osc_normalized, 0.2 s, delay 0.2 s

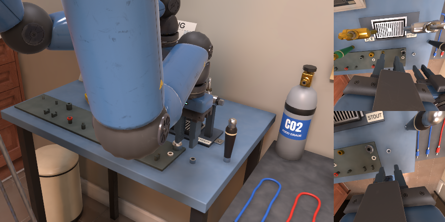R 474 -120 928, 0 0 -100, 1 -100 0, 28. L 570 5 997, 6 -2 -100, -27 -96 0, 28. Base. Camera -143 -435 1360, 76 46 -46, 54 -84 4

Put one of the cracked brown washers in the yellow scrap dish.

[-0.010, -0.036, -0.001, 0.000, 0.000, 0.000, 0.41, 0.149, -0.195, 0.110, -0.002, -0.032, -0.128, 0.41, 0.000, 0.000, 0.000]
